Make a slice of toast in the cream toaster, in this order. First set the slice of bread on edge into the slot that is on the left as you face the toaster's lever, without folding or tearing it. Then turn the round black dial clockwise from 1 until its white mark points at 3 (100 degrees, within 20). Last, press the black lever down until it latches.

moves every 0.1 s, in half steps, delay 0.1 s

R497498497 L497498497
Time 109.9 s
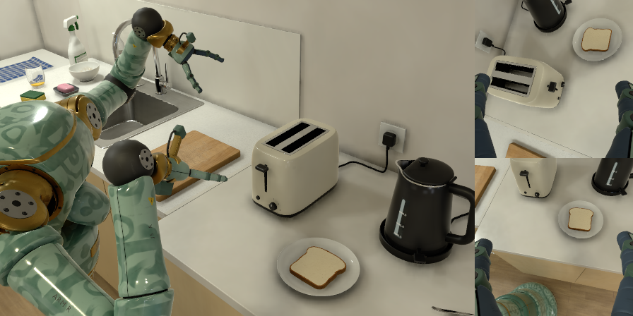C531 R481604413543555571585500448083t500451596i500549597e463629344 L482595500574566487451540422083t500550596i500451597e420613533

R497504497 L497504497
R497516497e494506486 L497516497e506520500
R499532499e495516479 L499530499e508536500
R499544499e494528480 L499542499e510550498
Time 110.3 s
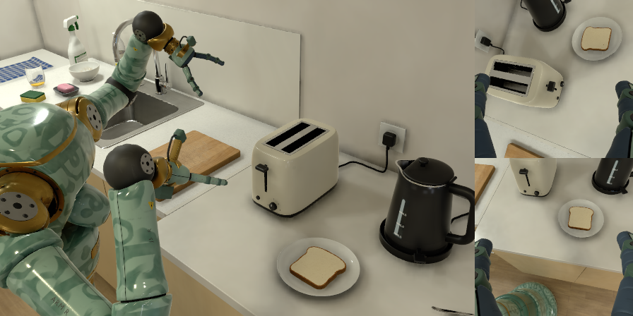C531 R481608413543555571585500448083t500450596i500549597e461631341 L482598500574566487451540422083t500550596i500451597e421618532

R499552499e488536481 L497552500e510562495
R497546497e491536486 L496548499e508556497
R496540499e498532490 L496540496e506542500
R496540499e500534492 L497540497e506542500
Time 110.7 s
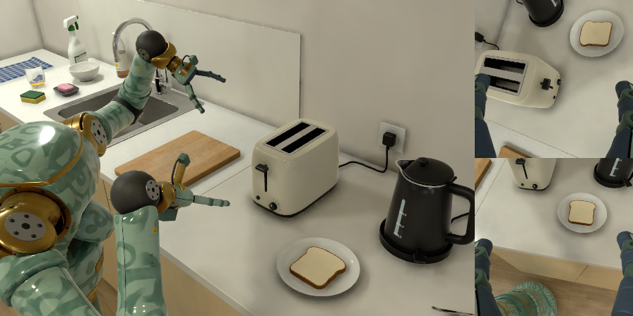C531 R481617413543555571585500448083t500450596i500549597e460637338 L483608500574566487451540422083t500550596i500451597e422628532

R497540497e500534492 L497540500e506544500
R499542499e498534490 L497542500e506546500
R499538499e498524487 L497536497e506540500
R497524497e498506482 L497524497e503526503
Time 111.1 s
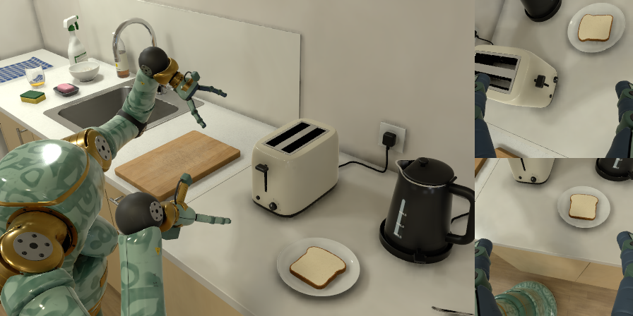C531 R481626413543555571585500448083t500450596i500549597e460644336 L483617500574566487451540422083t500550596i500451597e423638532

R497508497e495488482 L496510499
Re495490487
hold
hold
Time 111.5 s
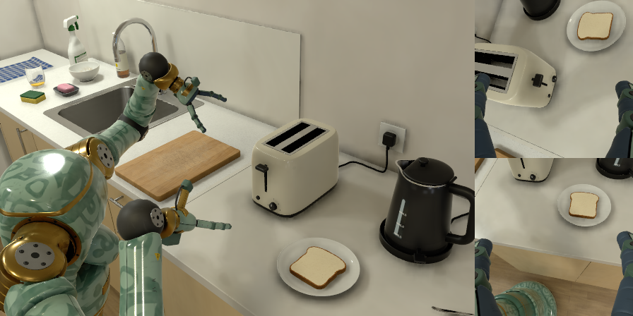C531 R481628413543555572585500448083t500450596i500549597e459643333 L482619500574566487451540422083t500550596i500451597e424641532

hold
L519522488486504506500t500491500i500512500
L546544477471508514500t500488500
L564560470461512518500t500489500i500511500
L574570462457514520500t500492499i500510499e521520492
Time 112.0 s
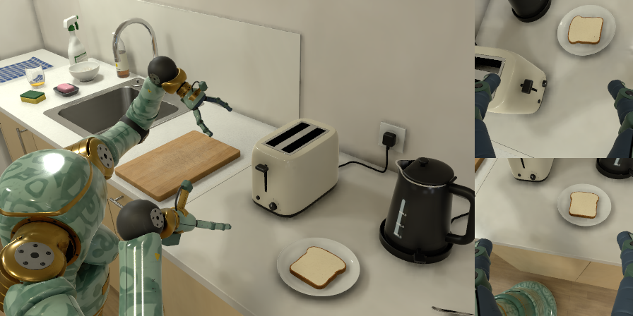C531 R481628413543555571585500448083t500450596i500549597e459643333 L489626497568568475446525420067t500540597i500462597e425644531

L576576456457514520500t500494500i500511500e540530483
L575578452461512521500t500495500i500511500e556542473
L566570453470510521500t500494500i500512500
L556562454478510518500t500494500i500505500
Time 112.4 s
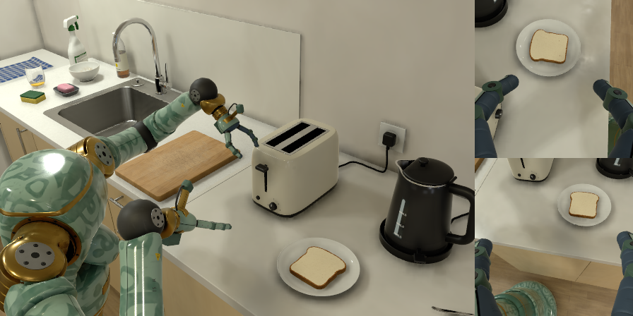C531 R481628413543555571585500448083t500450596i500549597e459643333 L506642487554566448437491423048t500532597i500473597e436651526

L554562452484510515500t500493500i500505500
L556568446488510516500t500492500i500504500
L559572440494510519500t500496500
L557572439499508516500t500495500
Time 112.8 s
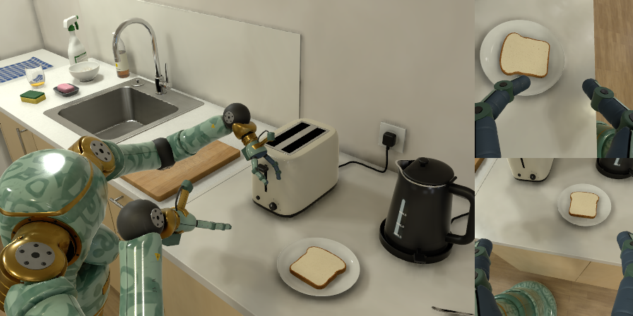C531 R481628413543555571585500448083t500450596i500549597e459643333 L517655478543565437434476429034t500524597i500479597e445658519

L551566446505506513500t500497499i500506498
L545560452510506510500t500497500i500500499
L551566452520506505500t500499500i500499500
L562576451531504502500
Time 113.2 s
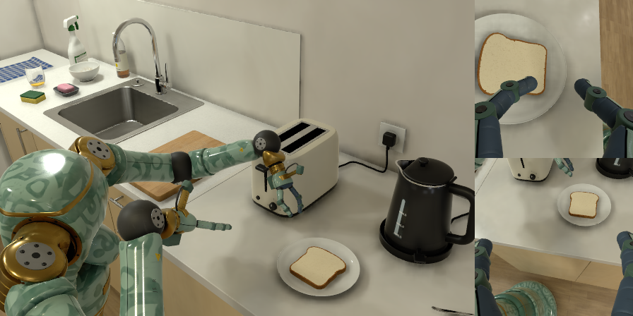C531 R481628413543555571585500448083t500450596i500549597e459643333 L528670466532571437433470432025t500520596i500484596e457661507

L568576454539504496500
L564568461542502493500
L547552473534500493500
L531534485525500493500
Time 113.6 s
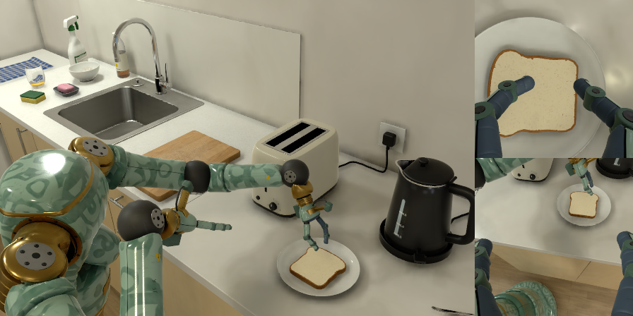C531 R481628413543555571585500448083t500450596i500549597e459643333 L544688456532586460430493429027t500519596i500482597e470658489

L514516494
L503504500504500498500
hold
hold
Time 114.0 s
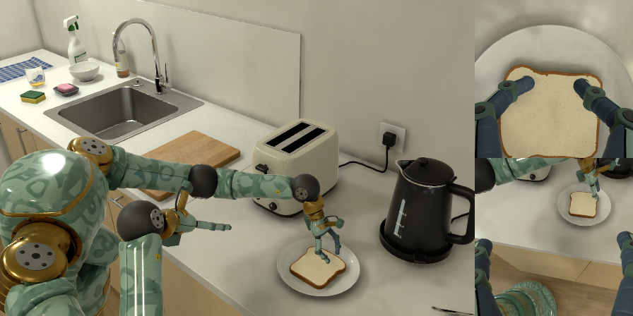C531 R481628413543555572585500448083t500450596i500549597e459643333 L548691454534588468430501429027t500519596i500482597e472657486

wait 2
L494498500
hold
L494498500
hold
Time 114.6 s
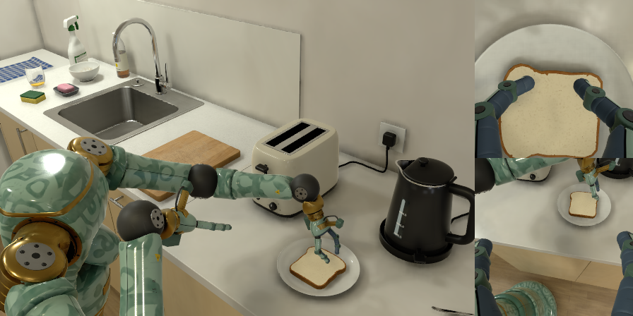C531 R481628413543555572585500448083t500450596i500549597e459643333 L547691454534588468430501428027t500519596i500482597e472657486

hold
L504516496
L511536488
L512544487
L510542490
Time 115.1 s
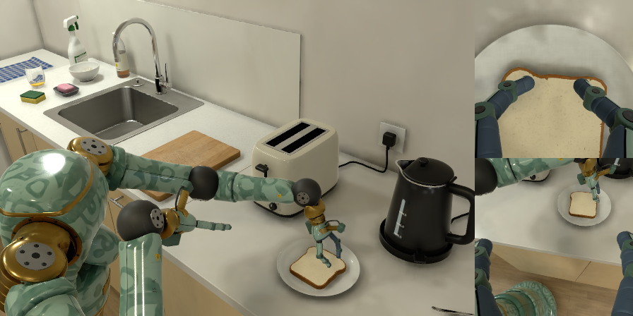C531 R481628413543555571585500448083t500450596i500549597e459643333 L549697453534588467430500428027t500519596i500482597e473658482

L505536494
L500530497
L486516509
L474504522
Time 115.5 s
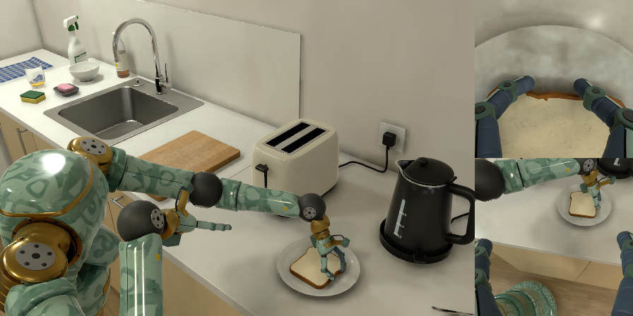C531 R481628413543555572585500448083t500450596i500549597e459643333 L551704451534588467430500429027t500519596i500482597e474657477

L468498528
L467498529
L468498528e477520533
L470498529e477518530
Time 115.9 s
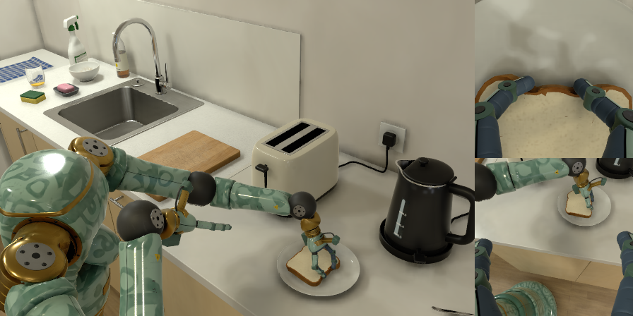C531 R481628413543555572585500448083t500450596i500549597e459643333 L545705457534588468430501428027t500519596i500482597e468663488

L470498529e477512530
L468498528e477510530
L471496525
L474494522497498500500
